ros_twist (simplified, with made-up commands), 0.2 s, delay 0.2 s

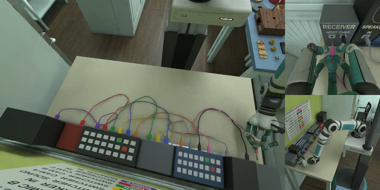R 623 381 63, 82 1 -58, -46 -59 -66, 23, tips 0 -28 146, 27 -9 147, 6 7 144, 12 -17 93, -8 -3 144. Base. Camera 762 -85 735, -39 -15 -91, -21 97 -7

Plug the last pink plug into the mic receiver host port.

twist: {linear: {x: 0.021, y: 0.006, z: -0.008}, angular: {x: 0.00, y: -0.06, z: -0.04}}
gripper: {position: 0.008}
thumb: {thumb_x: 0.000, thumb_y: 0.000, thumb_z: 0.000}
index: {index_x: 0.000, index_y: 0.000, index_z: 0.000}
middle: {middle_x: 0.000, middle_y: 0.000, middle_z: 0.000}
ring: {ring_x: 0.000, ring_y: 0.000, ring_z: 0.000}
little: {little_x: 0.000, little_y: 0.000, little_z: 0.000}
cmd_vel: {linear: {x: 0.000, y: 0.000}, angular: {z: 0.00}}
